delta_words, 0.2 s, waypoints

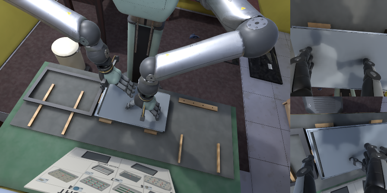R -60 667 387, 25 97 -5, 95 -25 -21, 126, tips 0 -76 145, 23 74 147, 0 75 147, -23 73 146. L 65 709 302, 1 100 0, -98 1 21, 126, tips 0 75 145, 23 -76 146, 0 -75 146, -23 -76 146. Base. Camera 1608, 9 88 47, 99 -11 0

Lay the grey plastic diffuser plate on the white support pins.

R right 0t500501500i500500499m500500500r500501501 L left 13 away 3 tipaway 0t500501500i500503501m500502501r500502501 B500500500
